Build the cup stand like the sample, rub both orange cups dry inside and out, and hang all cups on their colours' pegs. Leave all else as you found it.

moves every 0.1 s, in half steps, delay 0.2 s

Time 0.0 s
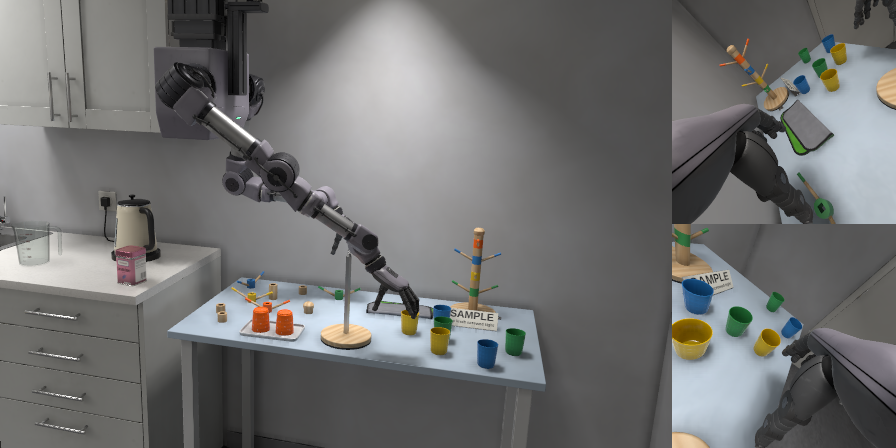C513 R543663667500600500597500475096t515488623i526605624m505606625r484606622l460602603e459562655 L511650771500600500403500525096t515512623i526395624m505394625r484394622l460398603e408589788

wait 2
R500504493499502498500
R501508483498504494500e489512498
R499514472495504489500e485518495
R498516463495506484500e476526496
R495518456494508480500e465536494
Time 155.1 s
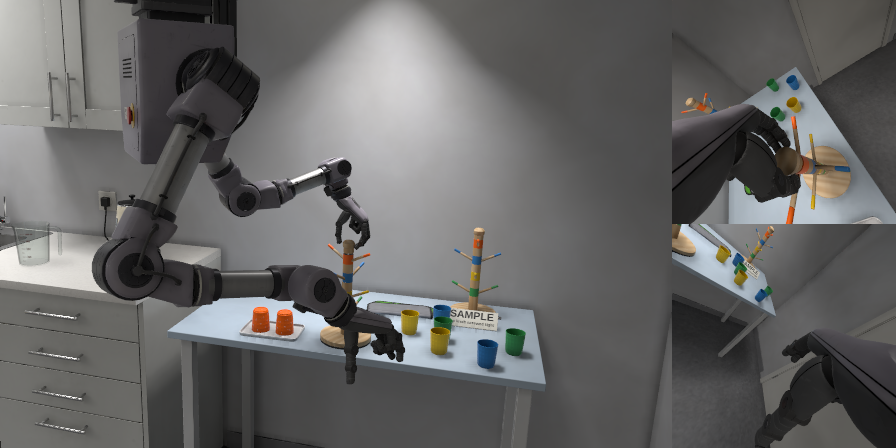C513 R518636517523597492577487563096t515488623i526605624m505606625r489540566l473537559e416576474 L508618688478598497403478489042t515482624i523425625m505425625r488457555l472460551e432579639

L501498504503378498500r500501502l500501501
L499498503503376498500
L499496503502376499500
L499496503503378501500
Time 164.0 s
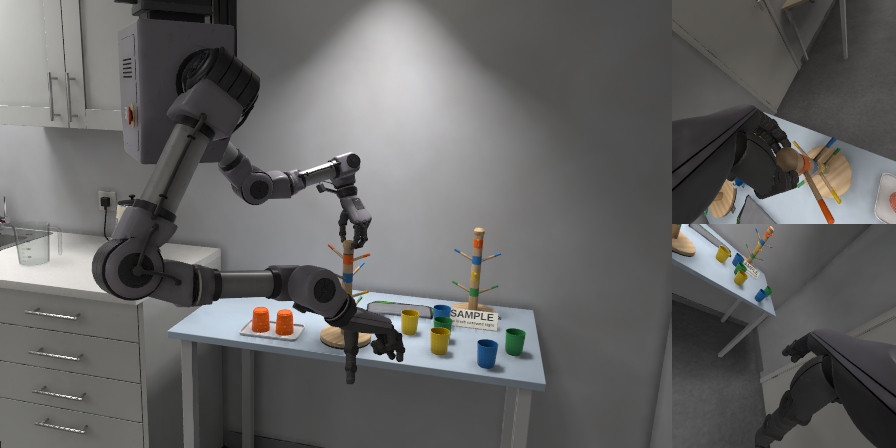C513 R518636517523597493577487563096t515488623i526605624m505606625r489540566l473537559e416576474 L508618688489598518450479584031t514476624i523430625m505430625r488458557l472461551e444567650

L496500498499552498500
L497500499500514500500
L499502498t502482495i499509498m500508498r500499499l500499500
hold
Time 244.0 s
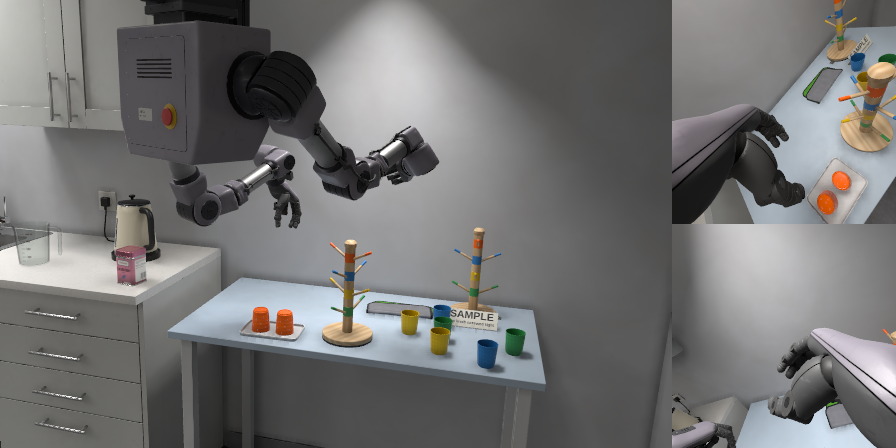C513 R527566704420543541543495590035t515522624i523572625m505572625r489540566l473537560e508554599 L458610714493598481450480416063t515492624i524414625m505414625r489460566l473462560e410583638

hold
hold
hold
hold
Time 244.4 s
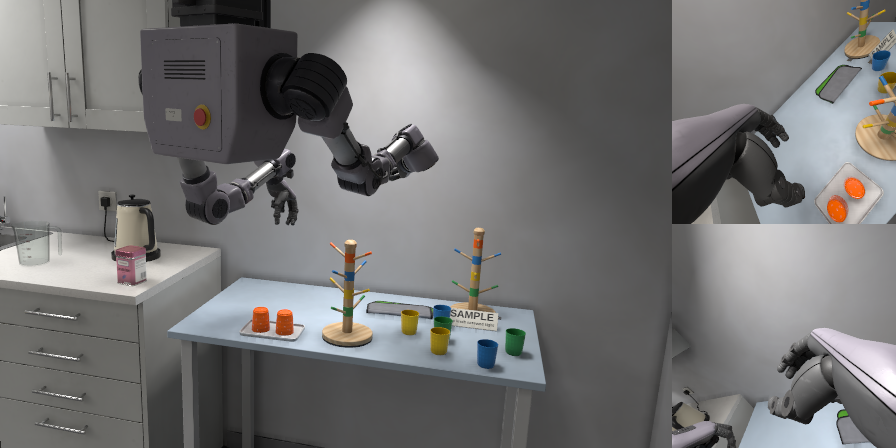C513 R525566712418543537539495592035t515522624i523572625m505572625r489540566l473537560e511554604 L456610719494598481454480413063t515492624i524414625m505414625r489460566l473462560e412583639

hold
L501504497
L504528488502506499500
L505558475503512498500
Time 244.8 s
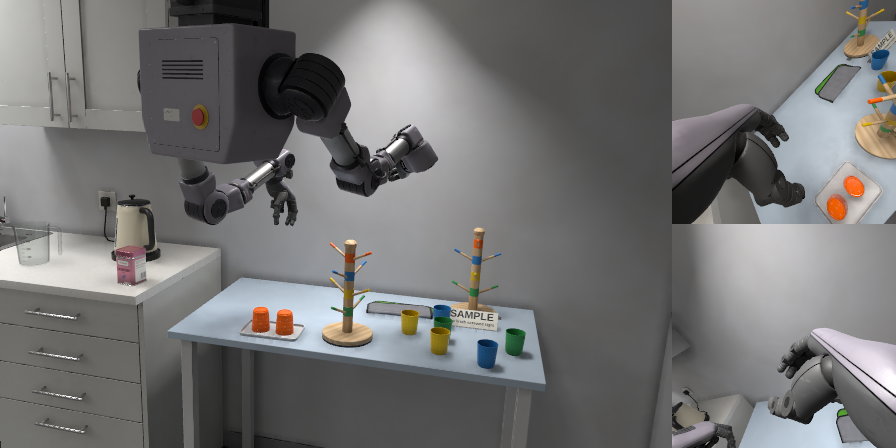C513 R525566712418543537539495592035t515522624i523572625m505572625r489540566l473537560e511554604 L456610718494598481454480414063t515492624i524414625m505414625r489460566l473462560e412583639

L508588464504516499500
L509606456506518498500
L512618452505518497500
L509624451505518497500
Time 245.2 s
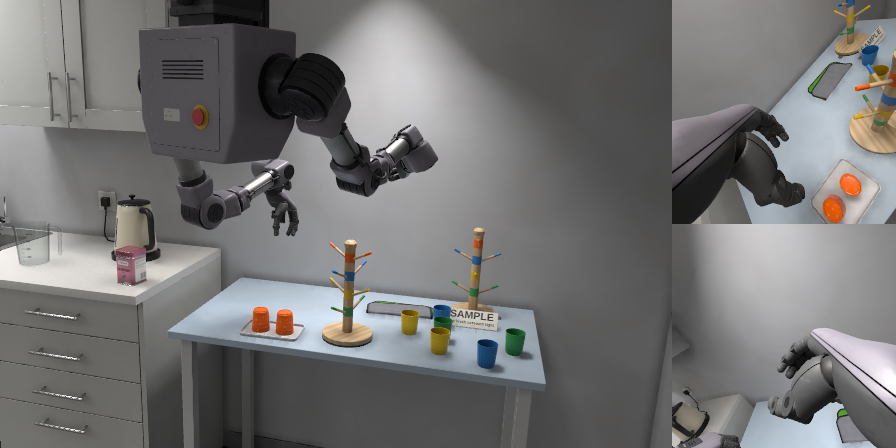C513 R525566712418543537539495592035t515522624i523572625m505572625r489540566l473537560e511554604 L457624713492598483447482417063t515492624i524414625m505414625r489460566l473462560e410587630

L507626452506516498500
L506620453508514497500
L504610455506514498500
L501594461506512498500
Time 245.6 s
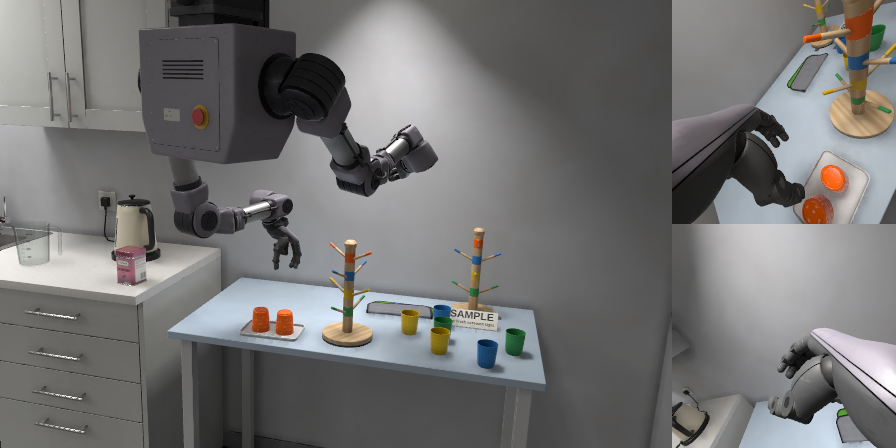C513 R525566712418543537539495592035t515522624i523572625m505572625r489540566l473537560e511554604 L459652702492599489435487425063t515492624i524414625m505414625r489460566l473462560e409589620

L500564474
L501540483503504498500
L499520491
L499508496
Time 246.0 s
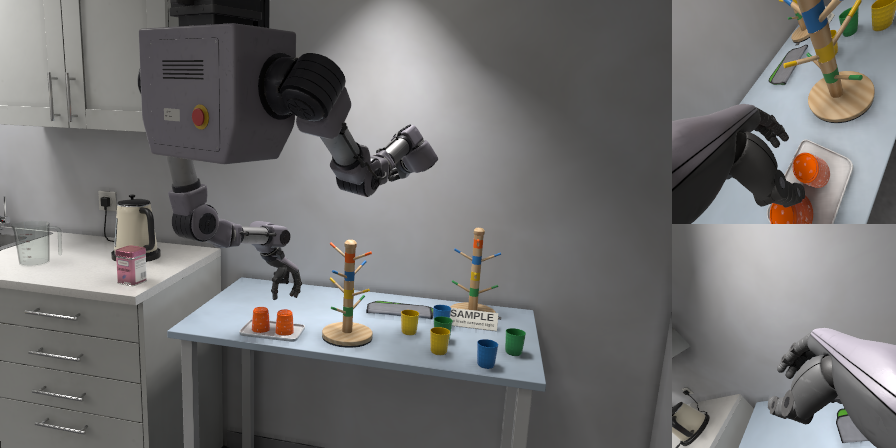C513 R525566712418543537539495592035t515522624i523572625m505572625r489540566l473537560e511554604 L459666696492599492431489428063t515492624i524414625m505414625r489460566l473462560e409589617

hold
hold
hold
L501518502t500498500i500501500
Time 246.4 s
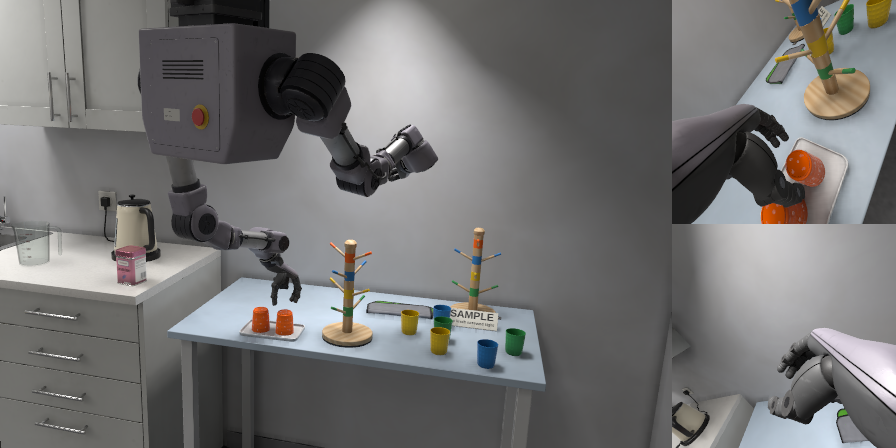C513 R525566712418543537539495592035t515522624i523572625m505572625r489540566l473537560e511554604 L459668696493599493431490429063t515492624i524414625m505414625r489460566l473462560e409589617

L502540503t500493500i500504500m500503500r500500499l500500499
L502552503t500498500i500502500m500501500r500500501l500501500
L501550502t500495500i500503500m500502500r500501500
L499540498t500502500i500500501r500500501
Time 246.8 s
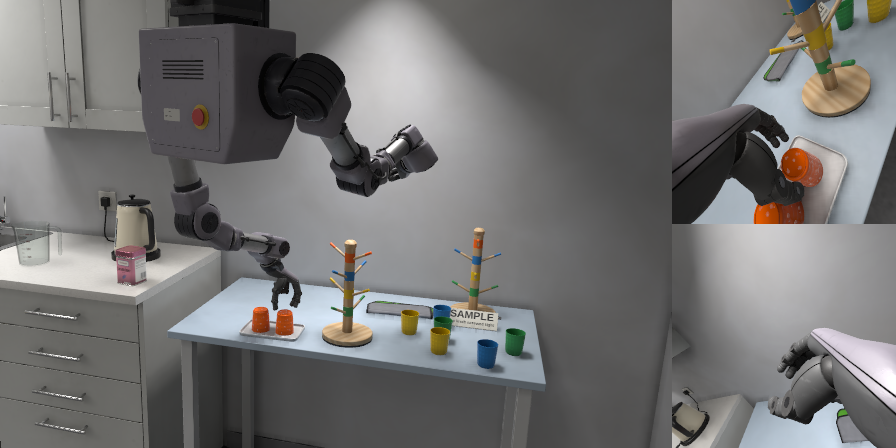C513 R525566712418543537539495592035t515522624i523572625m505572625r489540566l473537560e511554604 L460675696493599492431490429057t515488624i524417625m505416625r489460565l473462559e411589620

L499524498i500500501
Li500499500l500499500
L500502500
hold
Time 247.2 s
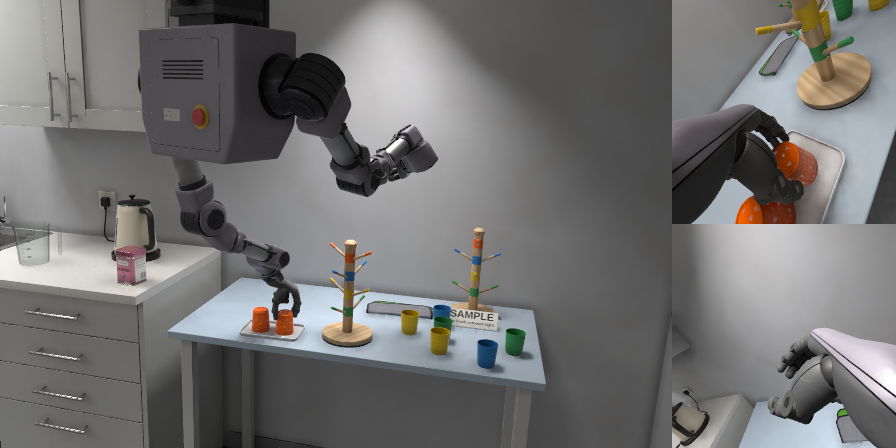C513 R525566712418543537539495592035t515522624i523572625m505572625r489540566l473537560e511554604 L460681696493599493431490429058t515489624i524417626m505416625r489460566l473463560e413588623

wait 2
L500502500t500498500i500502500m500502500
L500504500t500494500i500505500m500505500
L500504500
L500504500t500495500i500505500m500505500
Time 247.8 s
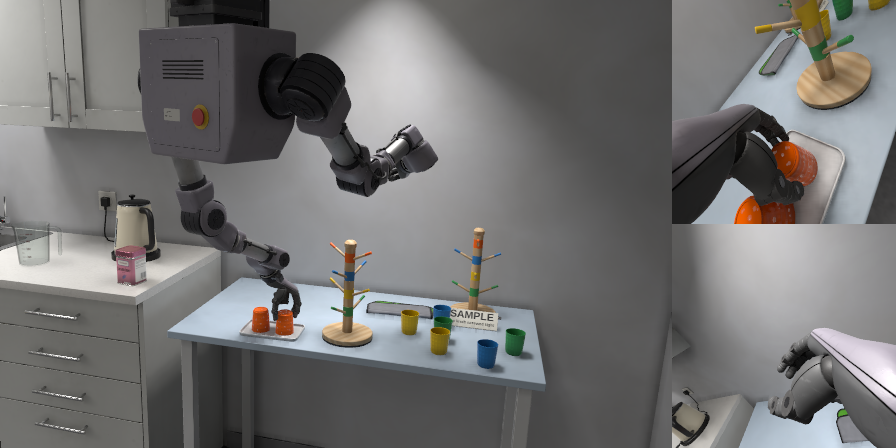C513 R525566712418543537539495592035t515522624i523572625m505572625r489540566l473537560e511554604 L460681696493599493431490429055t515488624i524418625m505418625r489460566l473462560e413588623

Lt500496500i500505500m500505500
Li500505500m500505500
Lt500501500i500501500m500501500
Lt501489499i500504500m500504499r500500498l500500499
Lt502477495i499509498m500509497r500500497l500500497
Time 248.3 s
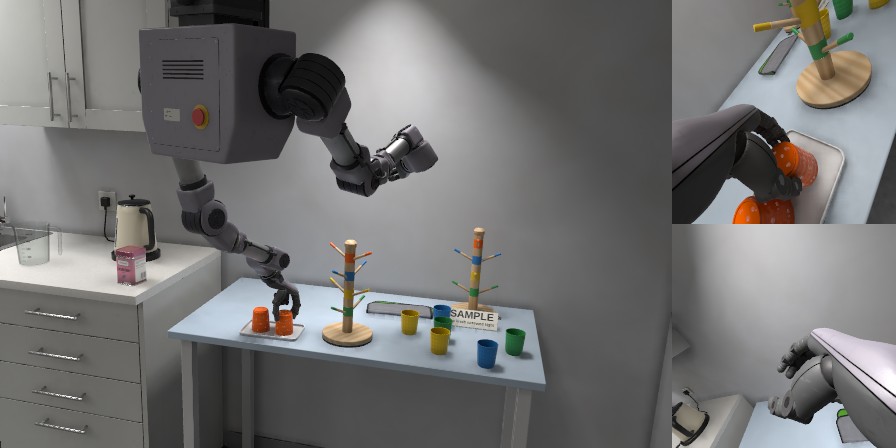C513 R525566712418543537539495592035t515522624i523572625m505572625r489540566l473537560e511554604 L460682696493599493431490429046t515485624i523424625m505424626r489460566l473462560e414588623

Lt502470493i499513497m500513496
L499502498r500500497
Lt502471493i499516497m500515496r500500497l500500498
Ll500500498
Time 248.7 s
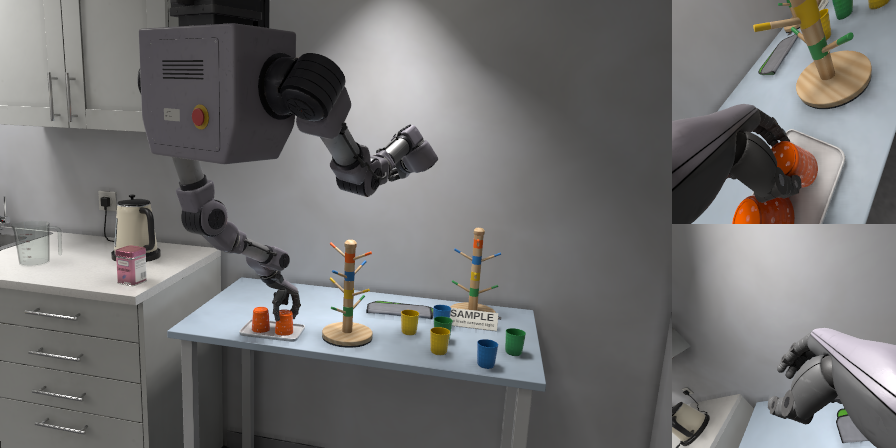C513 R525566712418543537539495592035t515522624i523572625m505572625r489540566l473537560e511554604 L460682696493599493431490429043t515482624i523424625m505424625r489460563l473462557e413588623

Li499515497r500500497l500500498
Ll500500498
hold
R506508487494502502500t500496500i500504500m500504500 L499494498t503471492r500499497l500499498
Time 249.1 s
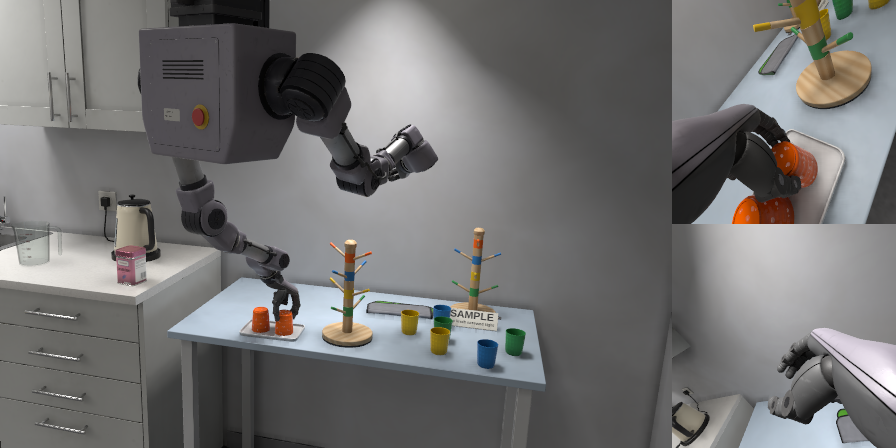C513 R525566712418543537539495592035t515522624i523572625m505572625r489540566l473537560e511554604 L460682696493599493431490429043t514482624i523425625m505424625r489460560l473462555e413588623

R516524466482506505500t500492500i501507500m500507500 L499482498
R525542443469510508500t500489500i501510500m500510500 L500468500
R532554429463514510500t500488500i501511500m500511500 L501456502r500499499l500499498
R536564419459518510500t500488500i501512500m500512500 L501448502
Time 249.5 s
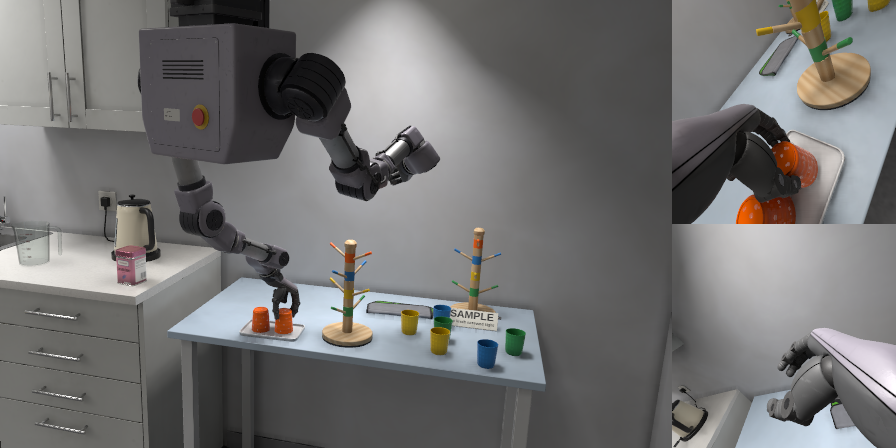C513 R528571706418545535543507590048t515515624i523578625m505578625r489540566l473537560e510559601 L459678695493599493431490429043t515482624i523425625m505424625r488459557l473461553e412588621

R537574409454522511500 L500446500
R534576409454524511500 L500446500r500499499l500499499
R534580406456526509500 L500444500
R531580408458528508500 L502444499
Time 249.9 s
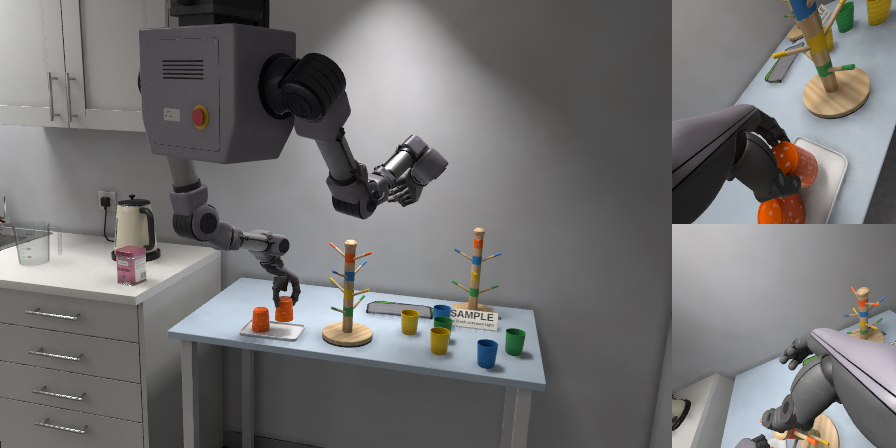C513 R536586688420549533554537576071t515504624i524590625m505590625r489540566l473537560e508568592 L459667696493599493431490429043t515482624i523425625m505424625r488458556l472460551e409590616

R527582406458530508500 L502444499
R524580405459532507500 L500444500
R522580402460532505500 L499444498
R518578400461532502500 L499448498
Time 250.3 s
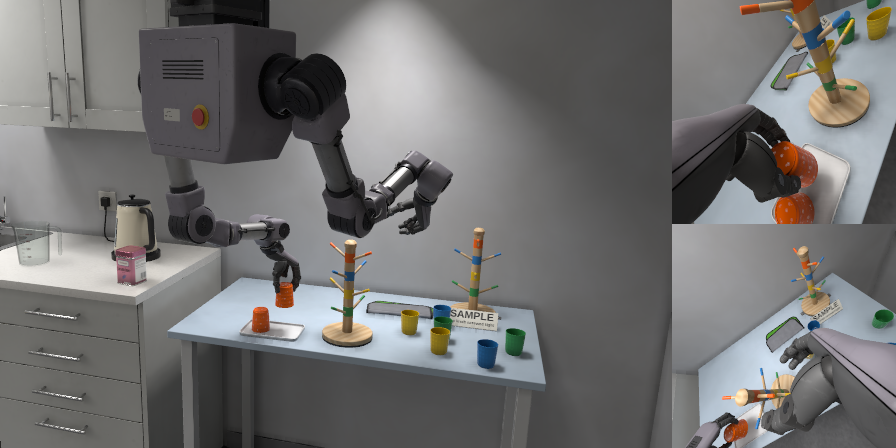C513 R542602668424555535565559548072t515503624i524590625m505590625r489540566l473537560e506577581 L460656695493599493431490429043t515482624i523425625m505424625r488457556l472460550e407590613

R514574405462532501500 L501456497
R513574399462536501500 L500466500
R512572397462536501500 L499478498
R509568396463536498500 L499488498
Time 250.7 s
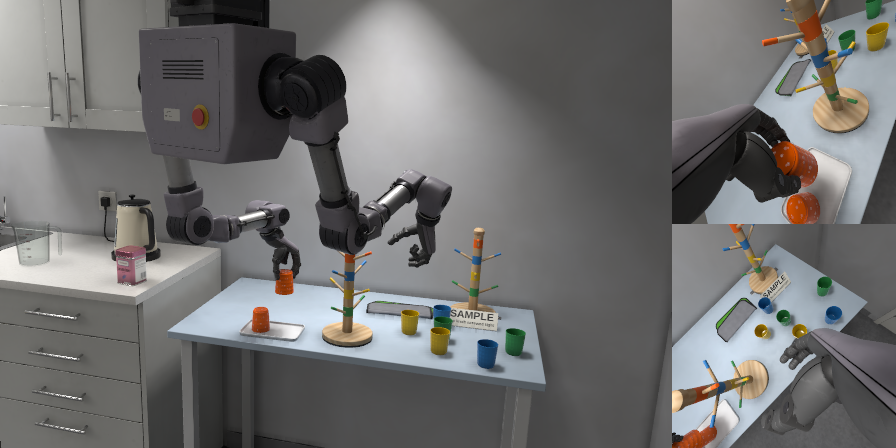C513 R546619647432564537572568513072t515503624i524590625m505590625r489540566l473537560e501583570 L459646695493599493431490429043t515482624i523425625m505424625r488457556l472460550e407590612

R506564396463536495500 L500494500
R503564391462538493500
R502558394463538491500
R501550399465536490500
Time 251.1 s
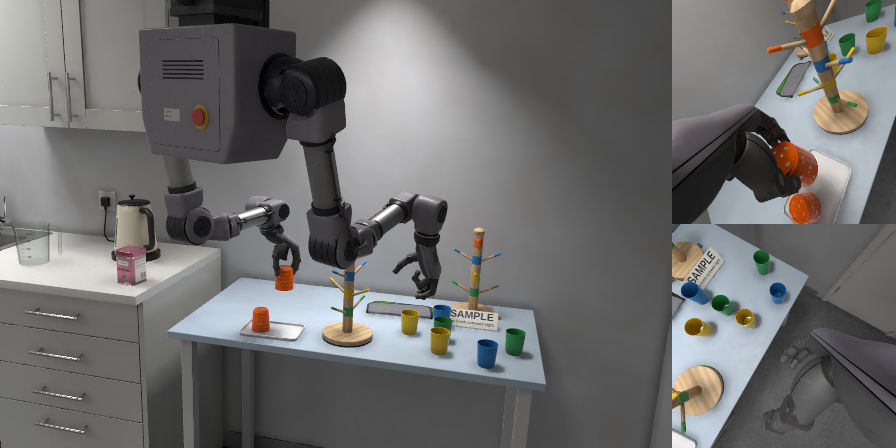C513 R548634622446577535571564471072t515503624i524590625m505590625r489540566l473537560e496588559 L459644695493599493431490429043t515482624i523425625m505424625r488457556l472460550e407590612

R500542409469534489500
R500530431475526490500
R498520453483518492500
R498512475491510497500
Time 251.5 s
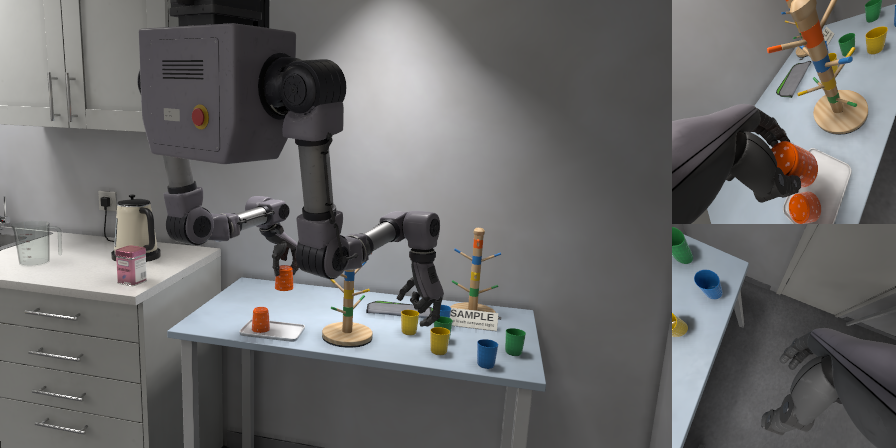C513 R549642606458586529567551446072t515503624i524590625m505590625r489540566l473537560e490590551 L459644695493599493431490429043t515482624i523425625m505424625r488457556l472460550e407590612

R499506491 Lt504471492
hold
R500500500
hold
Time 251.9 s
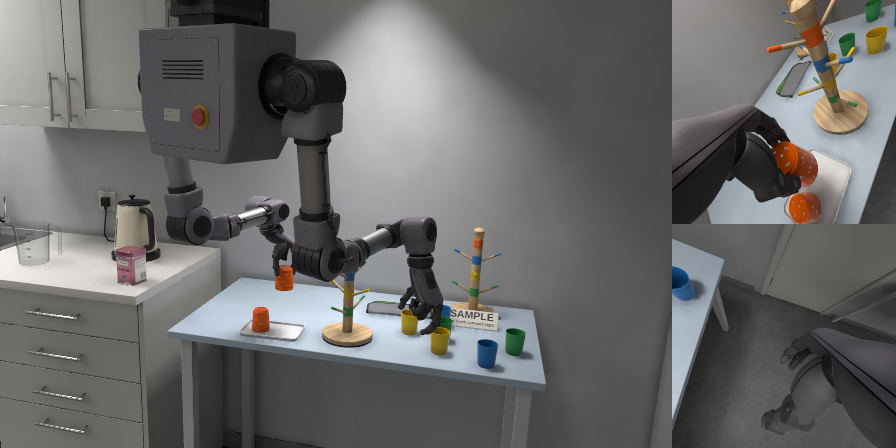C513 R549643603461588528565548441072t515503624i524590625m505590625r489540566l473537560e489590550 L459644695493599493431490429043t515482624i523424625m505424625r488457556l472460550e407590612

B501500502
B507498509
B516496519
R503498505499500498500 B526494530
R502498503 B534493541
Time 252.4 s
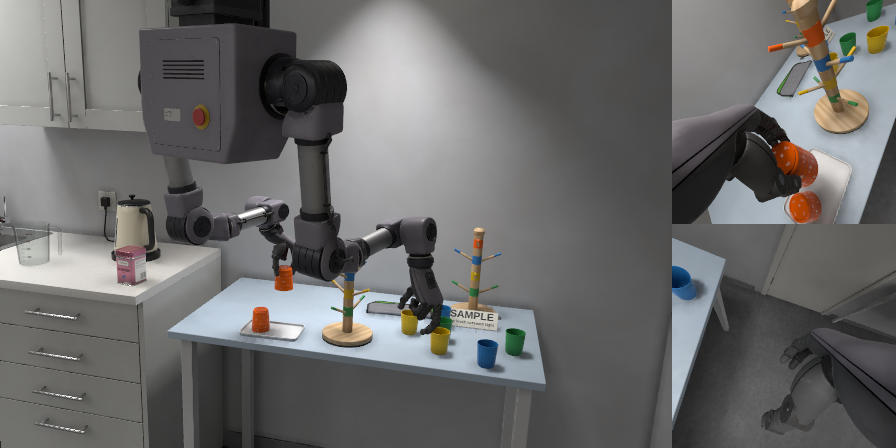C513 R549644605460588527566548442072t515503624i524590625m505590625r489540566l473537560e492590553 L458645696493599492432490428043t515482624i523424625m505424625r488457556l472460550e408590613

B541492550
B549491559
B555490566
B560489573
